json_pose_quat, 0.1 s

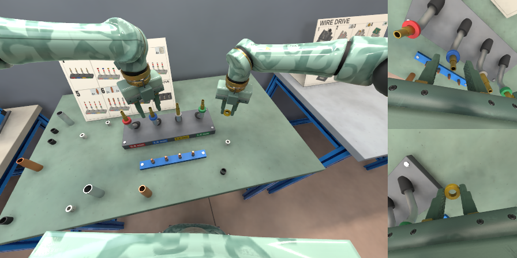R 546 -122 104, 1 1 -100, -21 -98 -1, 28. L 487 156 164, 0 0 -100, 59 -81 0, 47. Base. Camera 163 2 507, 59 1 -81, 2 -100 0
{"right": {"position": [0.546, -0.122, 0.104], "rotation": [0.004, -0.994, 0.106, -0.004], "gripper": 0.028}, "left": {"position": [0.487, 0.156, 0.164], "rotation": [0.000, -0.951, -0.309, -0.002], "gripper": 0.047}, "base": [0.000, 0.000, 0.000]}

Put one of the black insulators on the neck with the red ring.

{"right": {"position": [0.542, -0.103, 0.156], "rotation": [0.003, -0.994, 0.105, -0.002], "gripper": 0.001}, "left": {"position": [0.478, 0.168, 0.202]}, "base": [0.000, 0.000, -0.001]}
